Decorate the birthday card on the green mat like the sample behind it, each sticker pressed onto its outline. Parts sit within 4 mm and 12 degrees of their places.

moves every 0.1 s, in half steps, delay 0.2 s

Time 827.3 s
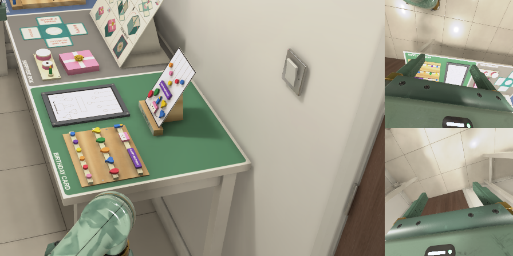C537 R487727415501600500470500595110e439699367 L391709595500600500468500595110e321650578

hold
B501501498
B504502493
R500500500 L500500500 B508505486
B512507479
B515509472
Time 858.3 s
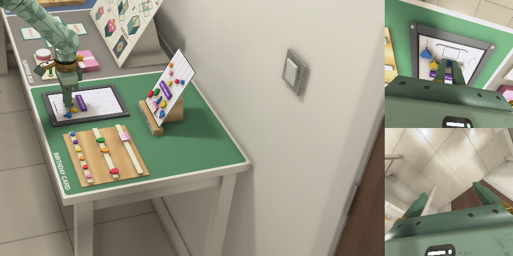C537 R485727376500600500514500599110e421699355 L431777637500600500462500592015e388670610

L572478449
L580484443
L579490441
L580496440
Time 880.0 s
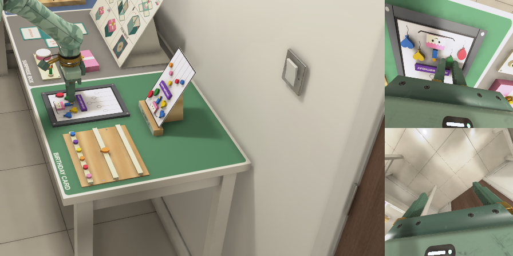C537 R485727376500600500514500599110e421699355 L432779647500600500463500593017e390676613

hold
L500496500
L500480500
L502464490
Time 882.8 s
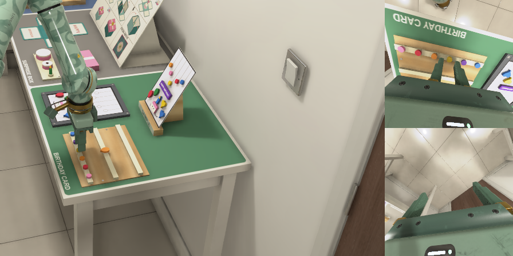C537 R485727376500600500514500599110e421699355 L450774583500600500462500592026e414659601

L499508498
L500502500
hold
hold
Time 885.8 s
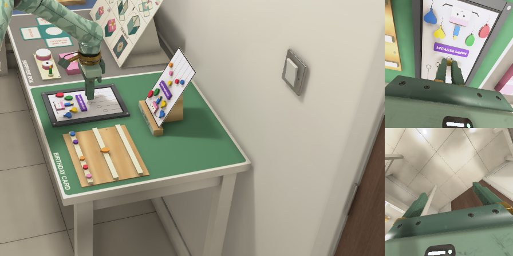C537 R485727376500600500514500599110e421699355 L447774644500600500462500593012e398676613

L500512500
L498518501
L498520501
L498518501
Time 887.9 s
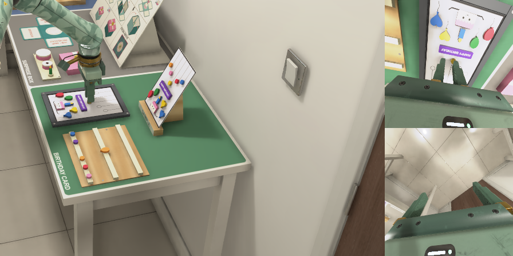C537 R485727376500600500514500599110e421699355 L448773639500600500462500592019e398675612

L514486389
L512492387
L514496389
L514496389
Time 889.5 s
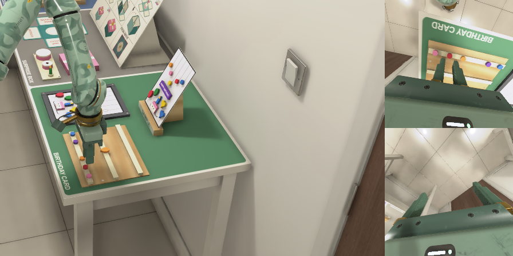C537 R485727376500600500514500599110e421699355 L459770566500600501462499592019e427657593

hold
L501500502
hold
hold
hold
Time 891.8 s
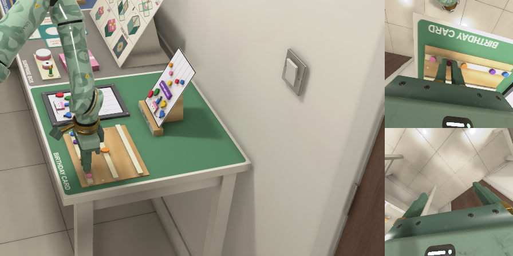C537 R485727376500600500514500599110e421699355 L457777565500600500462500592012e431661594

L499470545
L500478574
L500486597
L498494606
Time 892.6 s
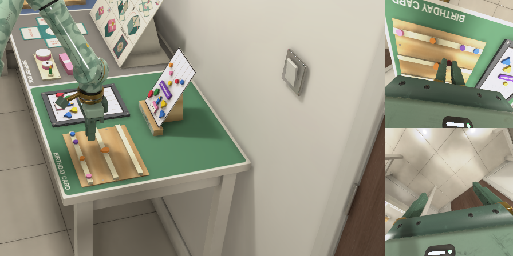C537 R485727376500600500514500599110e421699355 L456769591500600499462501592012e410660603

L500506608
L500508608
L500510605
L499510598
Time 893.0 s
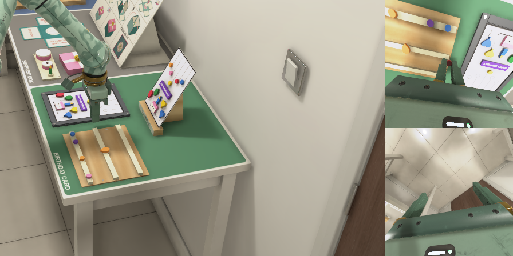C537 R485727376500600500514500599110e421699355 L456770614500600499462501592012e403666608

L498508588
L500506568
L499506548
L499502527
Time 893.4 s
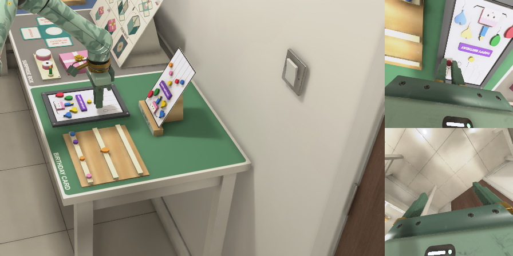C537 R485727376500600500514500599110e421699355 L456772634500600499462501593012e402674612

hold
hold
hold
hold
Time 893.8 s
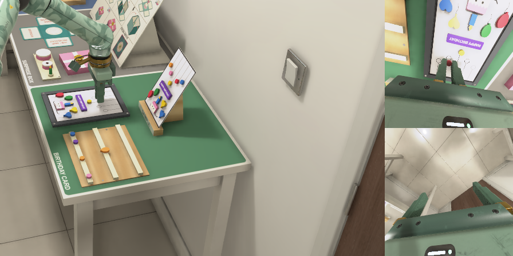C537 R485727376500600500514500599110e421699355 L456773641500600499462501592012e402678613

L500510500
L500518500
L500522500
L500518500
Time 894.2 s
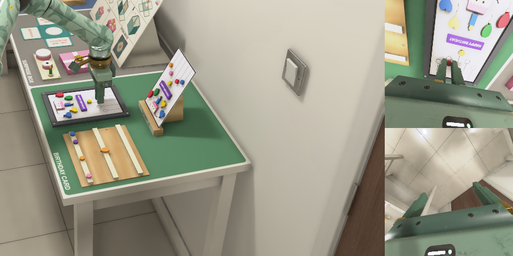C537 R485727376500600500514500599110e421699355 L456775641500600500462500592012e403678613

L499514498
L499512498
L499510498
L500510500
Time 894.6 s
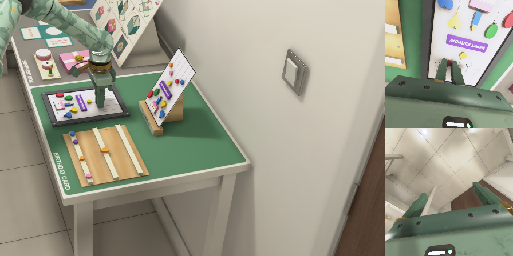C537 R485727376500600500514500599110e421699355 L456778641500600500462500592012e404681614

hold
hold
L498510501
hold
L498508501500500500510
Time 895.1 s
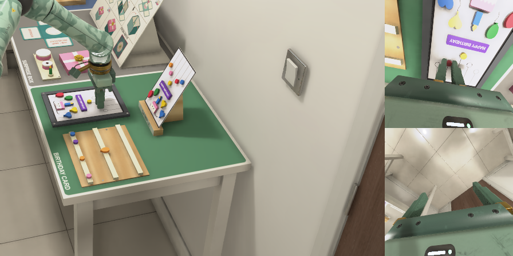C537 R485727376500600500514500599110e421699355 L456779641500600500462500593013e404681614

L500508500500500500506
hold
hold
L500502500
L500488500
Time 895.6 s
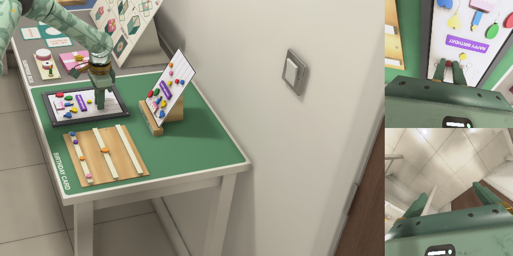C537 R485727376500600500514500599110e422699355 L456779641500600500462500592019e404681614

L499470496499502498500
L495456478500512500500
L486456459500524500500
L479464432500530500500
L472474408500530500500
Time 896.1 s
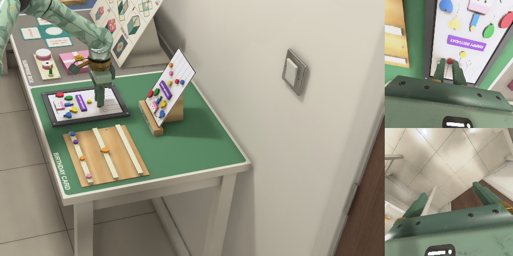C537 R485727376500600500514500599110e421699355 L455774639500600500465500594019e402677613

L469486395500530500500
L469494395500530500500
L471502404498530501500
L475506414498530501500
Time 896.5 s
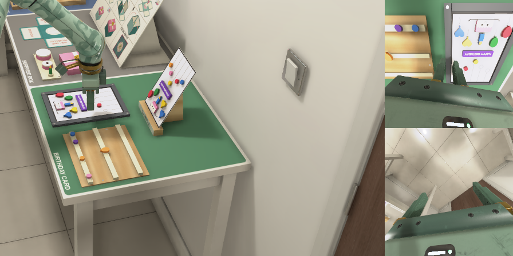C537 R485727376500600500514500599110e421699355 L450769621500600501487499599019e397666608

L480508433497526500500
L486508452497520500500
L492506475500512500500
L498502491500504500500
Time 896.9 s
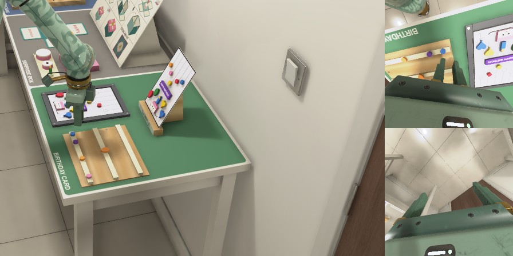C537 R485727376500600500514500599110e421699355 L445769603500600500508500600019e396662605

hold
L500500500
L497502500500500500506
L493512501
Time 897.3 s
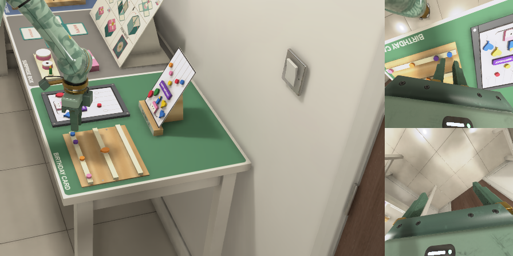C537 R485727376500600500514500599110e421699355 L445770600500600500513500599019e396661605

L487524500
L486528502
L490524501
L496516501
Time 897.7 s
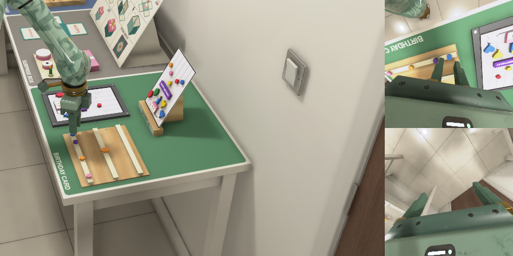C537 R485727376500600500514500599110e421699355 L443773600500600500513500599025e397663606

L498510501
L498504501
hold
hold
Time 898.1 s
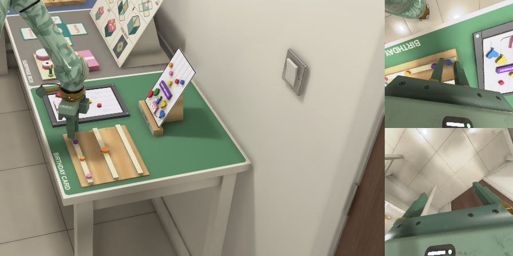C537 R485727376500600500514500599110e421699355 L442777600500600500513500599025e398665607

L500500500
L500500500500500500485
hold
hold
L500498500500500500496
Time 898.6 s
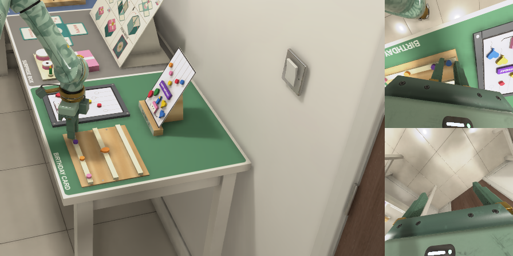C537 R485727376500600500514500599110e421699355 L442777600500600500513500599013e398665607

L500496500500500500496
L498486501
L500474503
L509466516
L521468537
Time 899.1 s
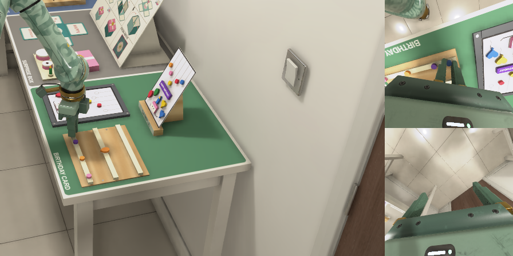C537 R485727376500600500514500599110e421699355 L442776600500600500513500599013e398664607

L534478565
L544490583
L549500592
L549508592
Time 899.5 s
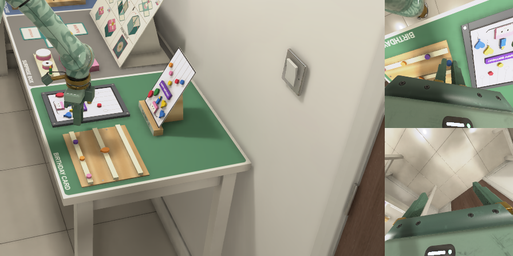C537 R485727376500600500514500599110e421699355 L446770608500600500513500599013e395663607

L544512583
L538514573
L529514556
L522512542
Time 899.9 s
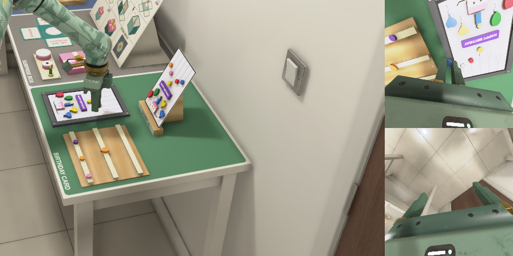C537 R485727376500600500514500599110e421699355 L456771627500600499513501599013e400674612

L511506522
hold
hold
hold
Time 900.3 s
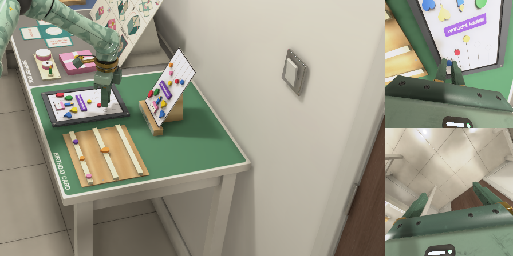C537 R485727376500600500514500599110e421699355 L461773636500600500513500599013e403681614

hold
hold
L500508500
L500518500
L500522500
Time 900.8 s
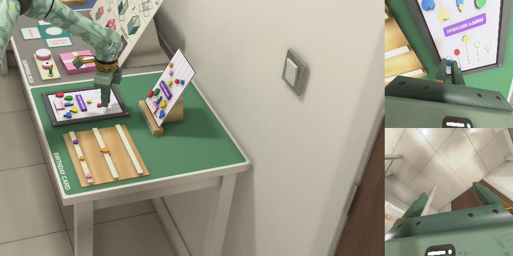C537 R485727376500600500514500599110e421699355 L461774636500600500513500599013e403681614

L498518501
L498514501
L500512500
L500510500
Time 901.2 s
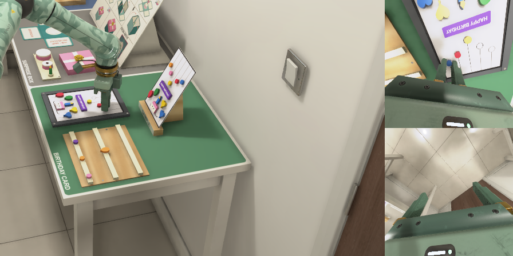C537 R485727376500600500514500599110e421699355 L461778636500600500513500599013e404684615

L499510498
hold
hold
hold
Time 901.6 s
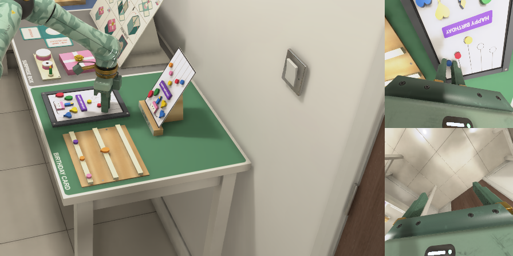C537 R485727376500600500514500599110e421699355 L461779636500600501513499599013e404684615

L499508498497500500510
L499508498497500500506
hold
L500504500500500500500
L500502500
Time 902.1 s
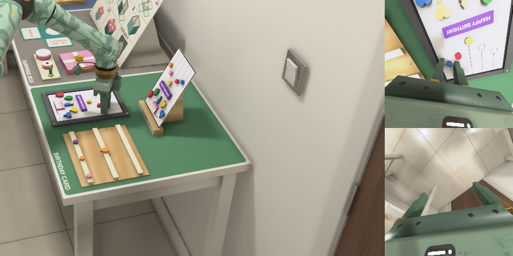C537 R485727376500600500514500599110e421699355 L461779636500600500513500599019e404685615

L500486500
L499470496500498500500
L498460479500492500500
L494462455500484500500
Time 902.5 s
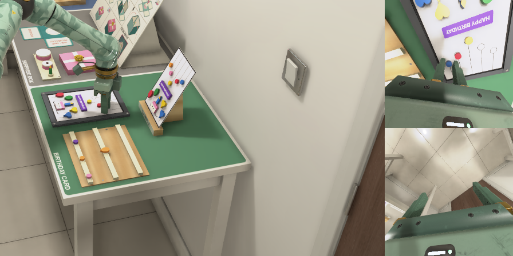C537 R485727376500600500514500599110e421699355 L461779636500600500513500599019e404684615

L492468431500480500500
L489476410498478501500
L488484400498478501500
L487490398498480501500
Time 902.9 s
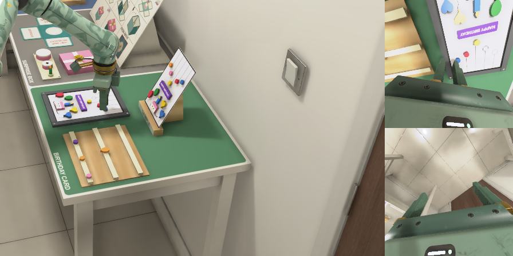C537 R485727376500600500514500599110e421699355 L460771627500600501503499600019e402675612

L486494397498480501500
L487498395497478500500
L487502395499478498500
L487504398500480500500
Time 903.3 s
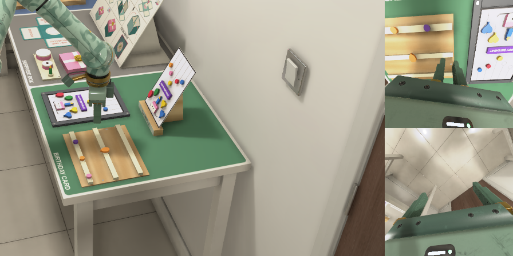C537 R485727376500600499514500599110e421699355 L458768606500600501487499599019e404666607

L486506407498480501500
L490506417497478500500
L493506436497482500500
L494506453497486500500e525502492
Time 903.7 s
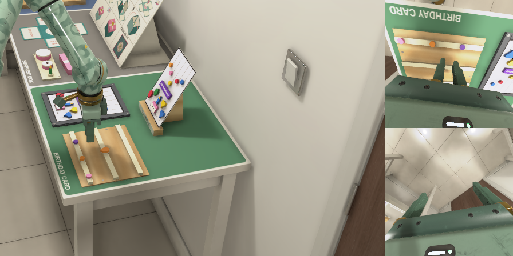C537 R485727376500600500514500599110e421699355 L456769585500600501472499596019e411660602

L496504474e513504500
Le504504502
L500500500500500500500
hold
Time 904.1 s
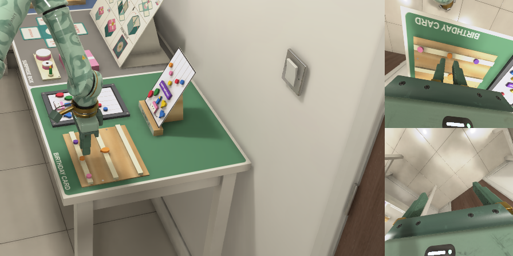C537 R485727376500600500514500599110e421699355 L455770574500600500462500592019e417659600

hold
L494510500500500500506
L489522499
L490526498
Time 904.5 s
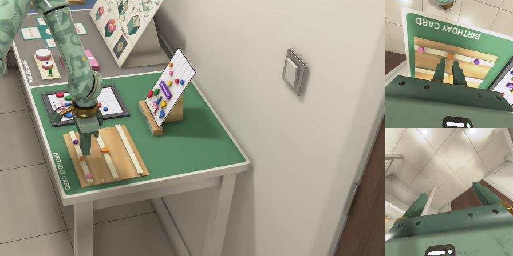C537 R485727376500600500514500599110e421699355 L455771574500600500462500592019e418659600

L493524498
L496516498
L498510501
hold
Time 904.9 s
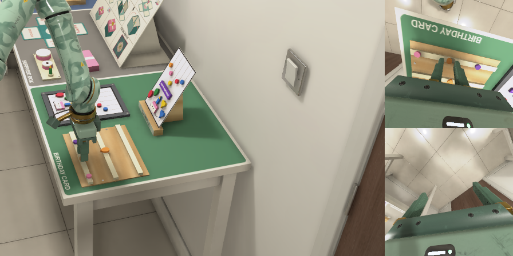C537 R485727376500600500514500599110e421699355 L453776574500600500462500592025e420662601

hold
L499500498
hold
hold
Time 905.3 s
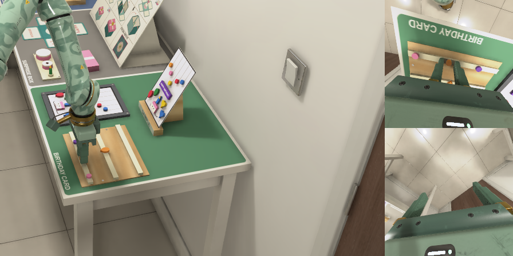C537 R485727376500600500514500599110e421699355 L453777574500600500462500592025e421664602

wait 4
L497500500
hold
hold
L500498500
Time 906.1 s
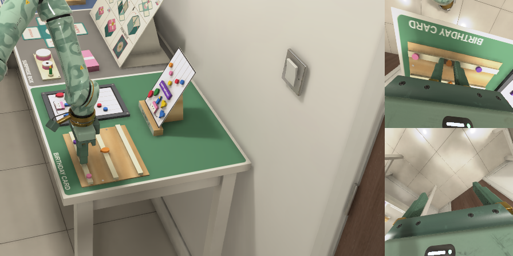C537 R485727376500600500514500599110e421699355 L453777574500600500462500592025e421664602

L500498500500500500484
hold
hold
hold
L500492500
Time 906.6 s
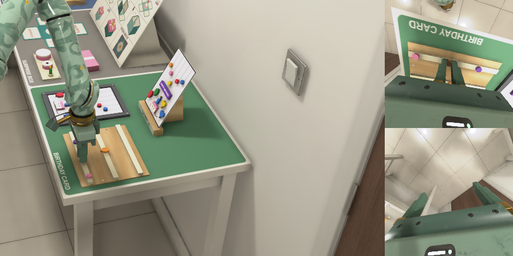C537 R485727376500600500514500599110e421699355 L453777574500600500462500592012e421664602

L498480501
L498472513
L499470533
L499474561
L499482585
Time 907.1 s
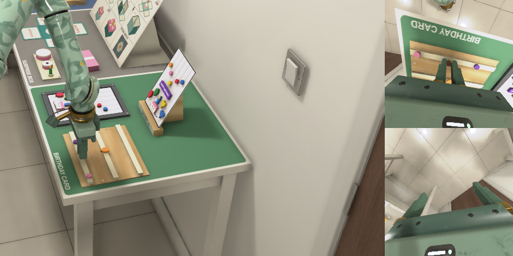C537 R485727376500600500514500599110e421699355 L453774575500600500462500592012e418661601

L497490599
L498494603
L498498606
L498500606
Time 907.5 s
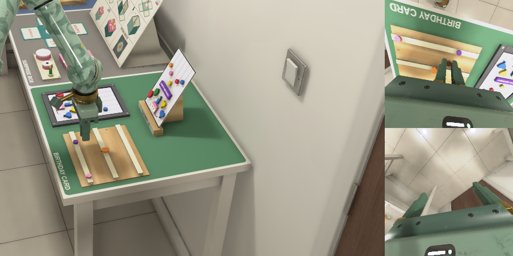C537 R485727376500600500514500599110e421699355 L452770591500600499462501592012e407659603

L498502606502500499500
L498504603
L498504603
L498506603
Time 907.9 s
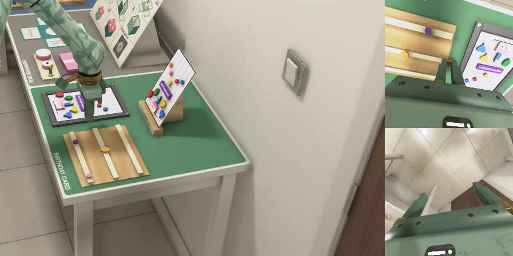C537 R485727376500600500514500599110e421699355 L452770613500600499462501592012e400664607

L498508606
L497508605
L497508599
L498508591
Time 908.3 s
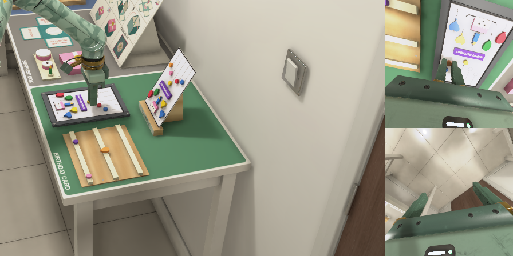C537 R485727376500600500514500599110e421699355 L451771635500600499462501592012e399673612

L498508575
L498508557503498500500
L498504535
L500500516
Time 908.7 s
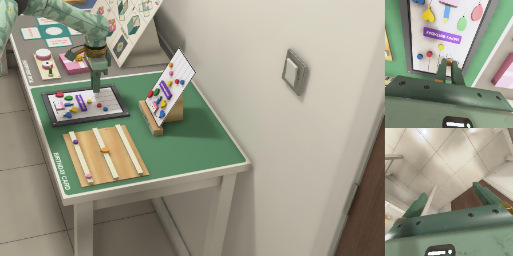C537 R485727376500600500514500599110e421699355 L451773654500600499462501593012e401683615

L500500503
hold
hold
L498508501
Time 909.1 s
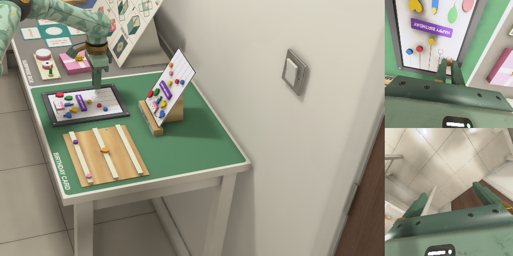C537 R485727376500600500514500599110e421699355 L451773659500600500461500592012e402686616

L500518500
L500522500
L498520501
L498516501
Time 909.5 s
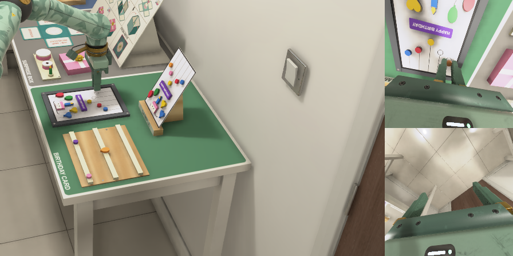C537 R485727376500600500514500599110e421699355 L451775659500600500462500592012e403687616

L500512500
L500510500
L500512500
L499512498
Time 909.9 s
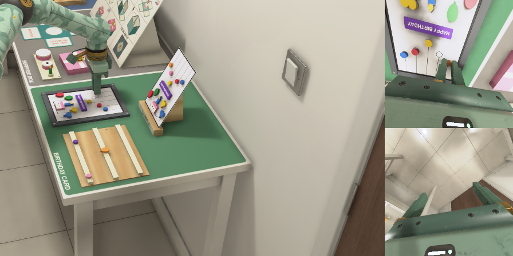C537 R485727376500600500514500599110e421699355 L451778659500600500462500592012e404689616

L499512498500502500500
hold
hold
L500508500498500501510
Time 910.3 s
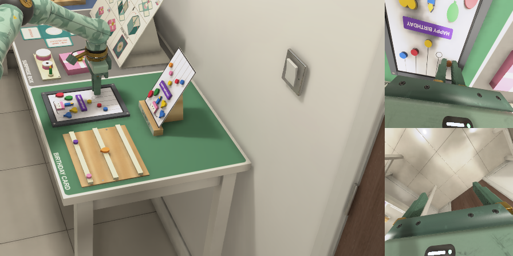C537 R485727376500600500514500599110e421699355 L451779659500600500462500592013e403690616

L500508500498500501506
hold
hold
L500504497
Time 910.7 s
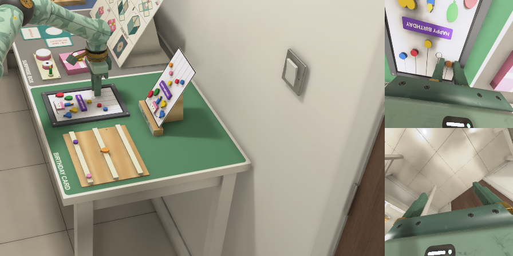C537 R485727376500600500514500599110e421699355 L451779659499600500462500593018e404690616

L500490497
L500472494499498498500
L502460477500494497500
L503464451500490500500
